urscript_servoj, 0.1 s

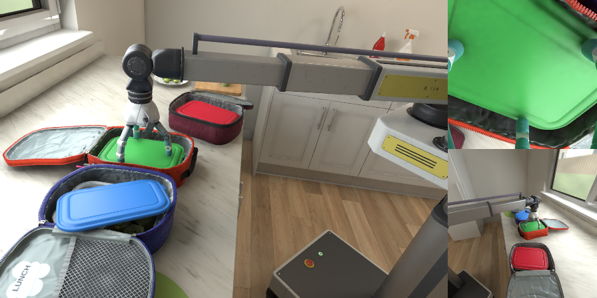R joints -58 218 228 0 -90 12, 521 750 78, 0 0 -100, 69 72 -1, 132, tips 0 -74 147, 64 37 147, -64 37 146. Torso joints 744. Camera -129 1070 554, 60 -59 -54, -64 -76 12
servoj([-1.0095, 0.218, 0.228, 0.0020, -1.5769, 0.2039])
rq_move(18)
set_thumb([0.000, -0.074, 0.147])
set_index([0.064, 0.037, 0.147])
set_middle([-0.064, 0.037, 0.146])
set_torso([0.744])

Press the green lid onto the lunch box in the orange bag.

servoj([-1.0087, 0.219, 0.229, 0.0021, -1.5786, 0.2031])
rq_move(17)
set_middle([-0.065, 0.037, 0.147])
set_torso([0.737])
